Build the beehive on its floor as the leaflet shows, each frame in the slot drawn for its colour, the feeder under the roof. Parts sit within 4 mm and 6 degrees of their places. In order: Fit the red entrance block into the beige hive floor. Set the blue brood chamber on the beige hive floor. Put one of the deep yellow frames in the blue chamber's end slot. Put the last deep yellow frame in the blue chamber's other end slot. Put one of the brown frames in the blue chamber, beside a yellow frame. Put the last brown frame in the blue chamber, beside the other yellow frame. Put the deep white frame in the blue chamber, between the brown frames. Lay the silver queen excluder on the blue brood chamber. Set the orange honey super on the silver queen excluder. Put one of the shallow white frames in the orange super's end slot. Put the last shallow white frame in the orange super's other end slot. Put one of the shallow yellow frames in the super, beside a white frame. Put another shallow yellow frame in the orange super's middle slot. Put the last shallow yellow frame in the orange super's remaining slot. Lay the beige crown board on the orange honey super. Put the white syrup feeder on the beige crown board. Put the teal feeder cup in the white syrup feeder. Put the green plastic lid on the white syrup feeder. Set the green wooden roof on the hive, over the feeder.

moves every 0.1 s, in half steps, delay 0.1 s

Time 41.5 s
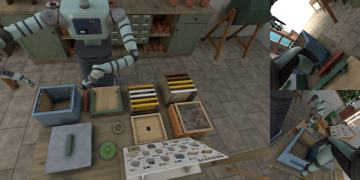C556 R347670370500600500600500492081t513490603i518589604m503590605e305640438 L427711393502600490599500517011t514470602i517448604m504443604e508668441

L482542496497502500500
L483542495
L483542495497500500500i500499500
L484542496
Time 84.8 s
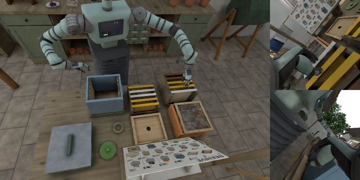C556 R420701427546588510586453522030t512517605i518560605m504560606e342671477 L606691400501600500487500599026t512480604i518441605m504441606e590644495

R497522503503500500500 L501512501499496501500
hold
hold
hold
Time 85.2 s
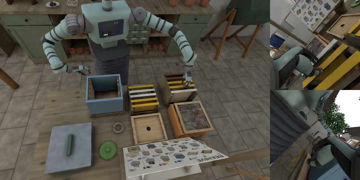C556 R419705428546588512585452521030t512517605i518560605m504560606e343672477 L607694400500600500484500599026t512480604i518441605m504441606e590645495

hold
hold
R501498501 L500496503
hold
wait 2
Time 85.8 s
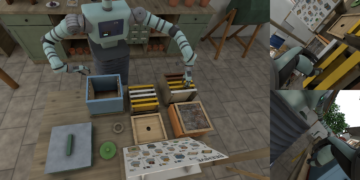C556 R420705428546588511585452521030t512517605i518560605m504560606e343673477 L607694400500600500484500599026t512480604i518441605m504441606e590645495

L500514503
L500530503
L500532503
L500526503
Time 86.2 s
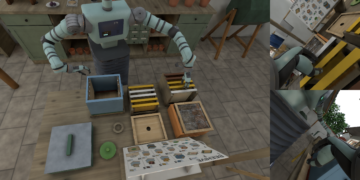C556 R420705428546588511585452521030t512517605i518560605m504560606e343673477 L607699400500600500485500599026t512480604i518441605m504441606e589648495

L500512503
hold
L499502501
hold
Lt500497500i500502500m500503500
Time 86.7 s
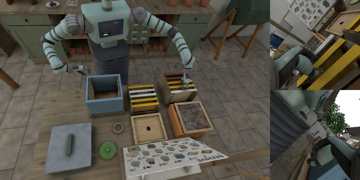C556 R420705428546588511585452521030t512517605i518560605m504560606e343673477 L607700400500600499484501599025t512480604i518441605m504442605e589649495

Lt500495500i500504500m500505500
Lt500495500i500504500
Lt500495500i500505500m499500500
Lt500501500i500505500m500499500
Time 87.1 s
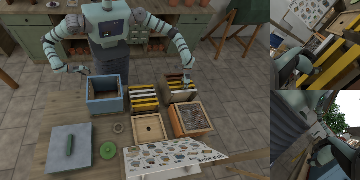C556 R420705427546588512585452521030t512517605i518560605m504560606e343673477 L607701400500600500484500599018t512476605i518445605m503446605e589649495

Li500503500
Lt501494498i500503499m500504499
Lt501487496i499507497m500505498
L499494501t502482495i499510496m500507498
L499480501
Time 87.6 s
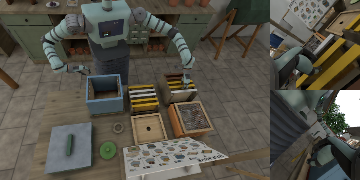C556 R420705428546588511585452521030t512517605i518560605m504560606e343673477 L607701400500600500484500599016t513475604i518447605m503446605e589649495

L499460501t502484495
L499438501t501485495
L499418501
L499402501
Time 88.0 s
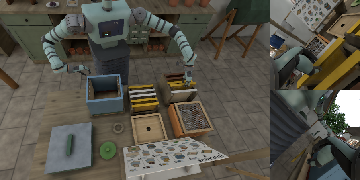C556 R420705428546588511585452521030t512517605i518560605m504560606e343673477 L607689400500600500484500599015t513474604i517447605m503447605e590643495

L499392501
L499390501
L494392500
L480394497
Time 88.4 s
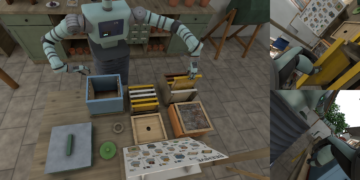C556 R420705428546588511585452521030t512517605i518560605m504560606e343673477 L607669400500600500484500599015t513474604i517447605m503447605e591636495

L462402493
L439422488
L418444484
L405464480
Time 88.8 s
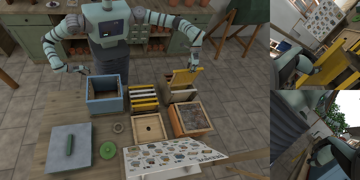C556 R420705428546588511585452521030t512517605i518560605m504560606e343673477 L594650397500600500484500599015t513474604i517447605m503447605e591626491

L398478479
L396484477
L398484479
L397484480501502501500
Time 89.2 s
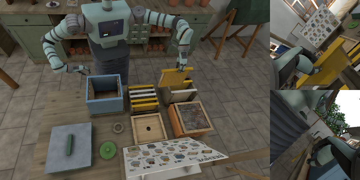C556 R420705427546588512585452521030t512517605i518560605m504560606e343673477 L575647392500600500484500599015t513474604i517447605m503447605e589624486

L397484480
L397484480
L397484480
L398486479
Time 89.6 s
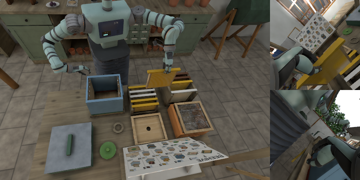C556 R420705427546588512585452521030t512517605i518560605m504560606e343673477 L549644386500600501485499599015t513474604i517447605m503447605e581620472

L398486479
L398484479t500485495i500509497
L399484480
L398484481
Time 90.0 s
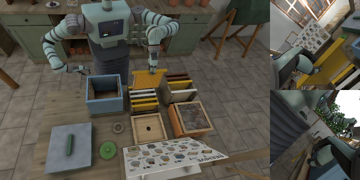C556 R420705427546588512585452521030t512517605i518560605m504560606e343673477 L529642381500600501485499599015t512474604i517447605m503447605e573617462

L398484481
L399484480
L399484480
L398484481
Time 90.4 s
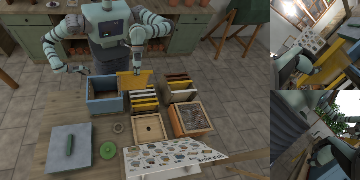C556 R420705427546588512585452521030t512517605i518560605m504560606e343673477 L504640375500600501485499599015t512474604i517447605m503446605e554611448

L399484480
L399484480
L401486481497500500500
L404490481
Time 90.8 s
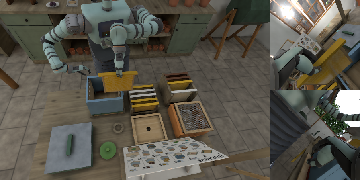C556 R420705427546588512585452521030t512517605i518560605m504560606e343673477 L481637370501600501485499599015t512474604i517447605m503446605e534608441

L411496483
L426508487m501507497
L446520492
L473528496
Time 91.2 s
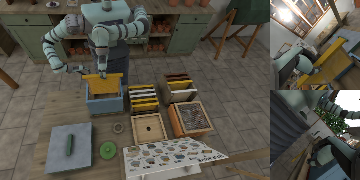C556 R419705427546588512585452521030t512517605i518560605m504560606e343673477 L464640366501600501485499599015t512474604i518447605m504447605e516609439

L492526500
L500514503
hold
hold
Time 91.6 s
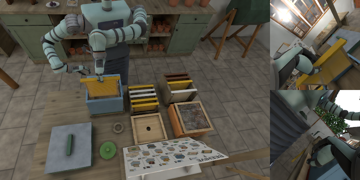C556 R420705427546588512585452521030t512517605i518560605m504560606e343673477 L463645366500600500485500599015t512474604i518447605m504447605e515611438

L501494504
hold
hold
L504494504
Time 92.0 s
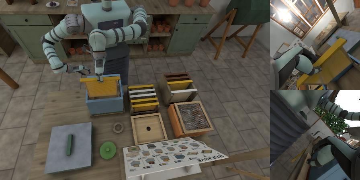C556 R419705427546588512585452521030t512517605i518560605m504560606e343673477 L462645366500600500485500599015t512474604i518447605m504447605e515611438

L506494506
hold
hold
hold
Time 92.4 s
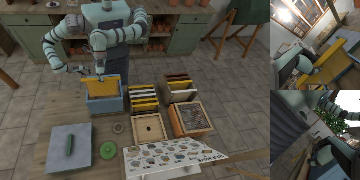C556 R420705427546588512585452521030t512517605i518560605m504560606e343673477 L463644366500600500485500599015t512474604i518447605m504447605e516611438

L501518504
L503542506501498499500
L503560506
L501572504
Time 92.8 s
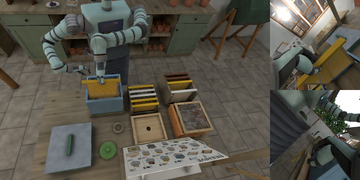C556 R420705427546588512585452521030t512517605i518560605m504560606e343673477 L463653366501600501484499599015t512474604i518447605m504447605e517616438

L501584504
L501586504
L501582504
L501576504
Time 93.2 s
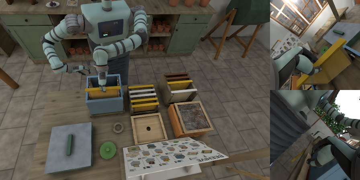C556 R420705427546588512585452521030t512517605i518560605m504560606e343673477 L463673366501600501484499599015t512474604i518447605m504447605e518627437

L500564503
L500550503
L501536504e493516501
L501524504
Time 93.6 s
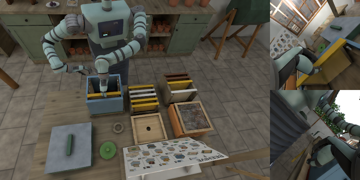C556 R420705427546588512585452521030t512517605i518560605m504560606e343673477 L463685366501600501484499599015t512474604i518447605m504447605e517633437

L501510504
hold
Lt502485495i500508498
hold
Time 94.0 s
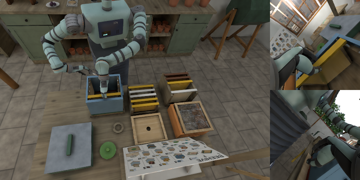C556 R420705428546588511585452521030t512517605i518560605m504560606e343673477 L463688366501600501484500599015t512475604i518447605m504447605e517634437

L500498503t501488497i500506499m500505498
Lt500496499i500502499m500502499
L503500503t499500500i500500499m500499500
L503498503t499501499i500499499m500498500
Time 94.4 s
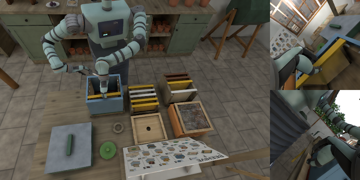C556 R420705428546588511585452521030t512517605i518560605m504560606e343673477 L463688366501600501484500599016t513476605i518447605m504447605e517634437

Lt499501500i500498500m500497501
L501496501t500502499i499497500m500496500
L501492501t500503500i499497500m500495500
L501478501t500502500m500494501
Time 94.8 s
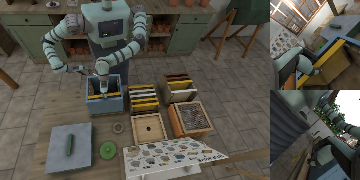C556 R420705427546588512585452521030t512517605i518560605m504560606e343673477 L463688366501600501484500599020t512478604i518444605m504446604e517634437

L507466504i500499500m500495501
L527462512m500498500
L553464521i501499500
L578474526m500501500
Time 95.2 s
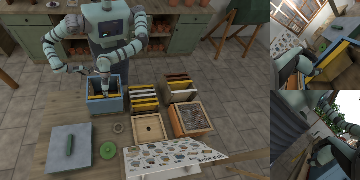C556 R419705427546588512585452521030t512517605i518560605m504560606e343673477 L467681368501600500484500599025t512480604i517443605m504440605e521631437

L597486530t501500500
L606494534e604492526
L606500534e599494533
L605504536
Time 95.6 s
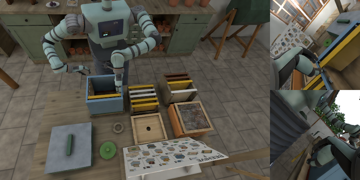C556 R420705427546588512585452521030t512517605i518560605m504560606e343673477 L491679375501600500484500599025t513480604i518442605m504441605e547629443

L605504536i500500501
L606506534
L608508535m499500500
L606508534501500501500
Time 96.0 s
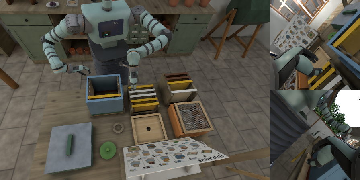C556 R420705427546588512585452521030t512517605i518560605m504560606e343673477 L511681381501600500484500599026t513480604i518442606m504441605e562629451

L606506534
L605506536
L604506534
L605506533
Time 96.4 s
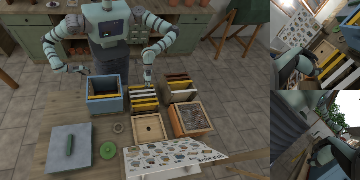C556 R420705427546588512585452521030t512517605i518560605m504560606e343673477 L534683389500600500484500599025t513480604i518442606m503441605e578631466

L605508533500500500500e543492573
L604508534e536490569
L604506534e529492565
L604506534e525494563
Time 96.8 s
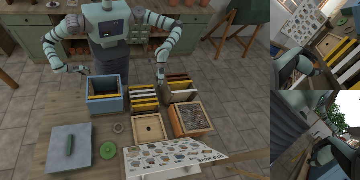C556 R420705428546588512585452521030t512517605i518560605m504560606e343673477 L557685396500600500485500599025t513480604i518442606m503441605e587629482

L605506533e519492558
L605508533
L602508533
L599510533
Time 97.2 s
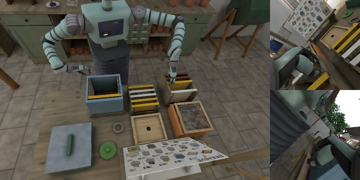C556 R420705428546588511585452521030t512517605i518560605m504560606e343673477 L580687403500600500485500599025t513480604i518442606m503441605e592628496

L598510531
L587510529
L571512525
L545518516
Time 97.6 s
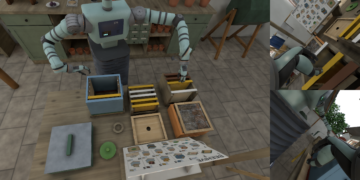C556 R420705428546588511585452521030t512517605i518560605m504560606e343673477 L602690410500600500485500599025t513480604i518442606m503441605e593628504

L523522508
L509514503
hold
hold
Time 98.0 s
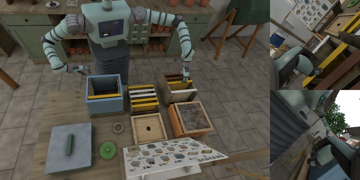C556 R420705428546588511585452521030t512517605i518560605m504560606e343673477 L606694411500600500484500599025t513480604i518442606m503441605e593630504

hold
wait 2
L496498501
L494498500
hold
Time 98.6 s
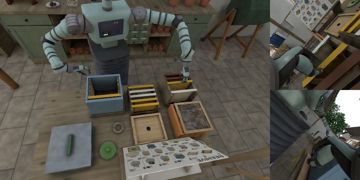C556 R420705428546588511585452521030t512517605i518560605m504560606e343673477 L605694411500600500484500599025t513480604i518442606m503441605e593630504

hold
L500512503
L501528504499500501500
L501530504
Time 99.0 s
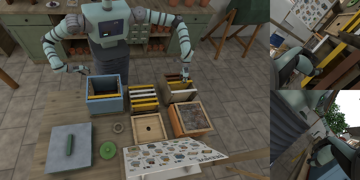C556 R420705428546588511585452521030t512517605i518560605m504560606e343673477 L605697411500600500485500599025t513480604i518442606m503441605e593632503

L500522503
L499510501
hold
hold
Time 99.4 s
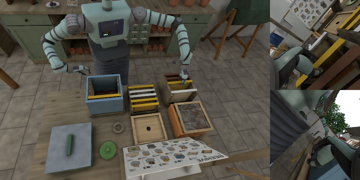C556 R420705428546588511585452521030t512517605i518560605m504560606e343673477 L605701411499600500484500599025t513480604i518442606m503441605e593634503

hold
Lt500495500i500507500m500505500
hold
Li500507499m500505500
Lt500496500i500502499m500505500
Lt500498500i499505499m500501500
